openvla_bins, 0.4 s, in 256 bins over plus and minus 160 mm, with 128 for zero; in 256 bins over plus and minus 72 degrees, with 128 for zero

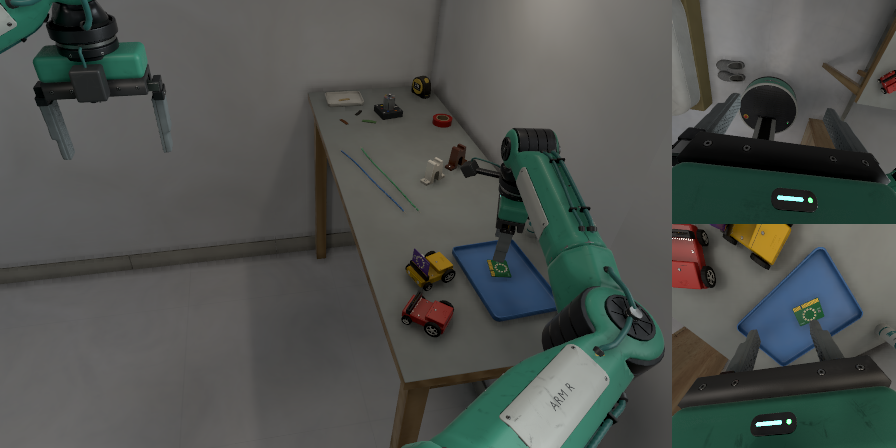R 321 38 959, -3 79 62, 31 -58 75, 66. L -279 -101 627, -2 78 62, 98 -10 15, 110. Camera 734, 2 -78 -63

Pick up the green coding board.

145 152 181 129 109 113 153 128 128 128 128 128 128 255
